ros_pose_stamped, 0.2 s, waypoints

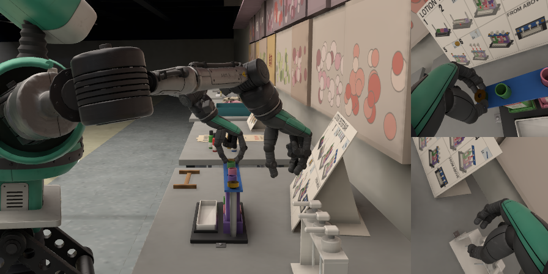R 519 -262 1065, 0 0 -100, 98 21 0, 38, tips 15 20 125, 24 74 125, 7 74 126, -10 40 66, -22 40 59. L 546 130 1000, 0 1 -100, -100 7 0, 18, tips 16 -35 122, 24 -66 124, 6 -68 124, -10 -40 63, -21 -39 57. Base. Camera 83 -1092 1297, 30 94 -17, 95 -31 -1
right_pose: {position: {x: 0.5191, y: -0.2618, z: 1.0647}, orientation: {x: -0.630, y: -0.777, z: 0.001, w: 0.001}}
right_gripper: {position: 0.0381}
right_thumb: {thumb_x: 0.0148, thumb_y: 0.0204, thumb_z: 0.1245}
right_index: {index_x: 0.0241, index_y: 0.0735, index_z: 0.1251}
right_middle: {middle_x: 0.0065, middle_y: 0.0736, middle_z: 0.1255}
right_ring: {ring_x: -0.0099, ring_y: 0.0400, ring_z: 0.0659}
right_little: {little_x: -0.0216, little_y: 0.0395, little_z: 0.0590}
left_pose: {position: {x: 0.5457, y: 0.1297, z: 1.0004}, orientation: {x: -0.683, y: 0.730, z: 0.002, w: 0.005}}
left_gripper: {position: 0.0179}
left_thumb: {thumb_x: 0.0161, thumb_y: -0.0345, thumb_z: 0.1218}
left_index: {index_x: 0.0238, index_y: -0.0664, index_z: 0.1242}
left_middle: {middle_x: 0.0058, middle_y: -0.0685, middle_z: 0.1244}
left_ring: {ring_x: -0.0100, ring_y: -0.0401, ring_z: 0.0629}
left_little: {little_x: -0.0209, little_y: -0.0391, little_z: 0.0566}
base: {forward: 0.0000, left: 0.0000, turn_left: 0.000}

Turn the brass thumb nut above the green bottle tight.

right_pose: {position: {x: 0.5183, y: -0.2613, z: 1.0653}, orientation: {x: -0.630, y: -0.777, z: 0.001, w: 0.000}}
right_thumb: {thumb_x: 0.0150, thumb_y: 0.0205, thumb_z: 0.1246}
right_middle: {middle_x: 0.0065, middle_y: 0.0737, middle_z: 0.1255}
right_ring: {ring_x: -0.0099, ring_y: 0.0399, ring_z: 0.0659}
right_little: {little_x: -0.0217, little_y: 0.0397, little_z: 0.0590}
left_pose: {position: {x: 0.5439, y: 0.1304, z: 1.0003}, orientation: {x: -0.624, y: 0.782, z: 0.002, w: 0.005}}
left_gripper: {position: 0.0029}
left_thumb: {thumb_x: 0.0180, thumb_y: -0.0562, thumb_z: 0.1129}
left_index: {index_x: 0.0219, index_y: -0.0527, index_z: 0.1203}
left_middle: {middle_x: 0.0054, middle_y: -0.0518, middle_z: 0.1186}
left_ring: {ring_x: -0.0100, ring_y: -0.0402, ring_z: 0.0606}
left_little: {little_x: -0.0199, little_y: -0.0391, little_z: 0.0546}
base: {forward: -0.0002, left: 0.0000, turn_left: 0.000}
